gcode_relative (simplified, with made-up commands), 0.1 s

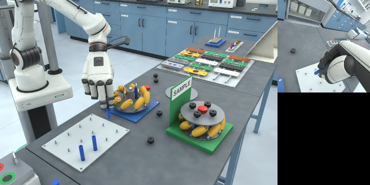R 669 186 139, 2 0 -100, 89 -45 2, 2, tips 22 54 176, 34 76 178, 8 77 178, -13 58 83, -30 58 75. Camera 1399 -118 616, -75 45 -48, 53 85 -2

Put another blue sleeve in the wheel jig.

G91 G1 X-15.8 Y15.0 Z8.0 A0.2 B-0.1 C-3.1 S0.0
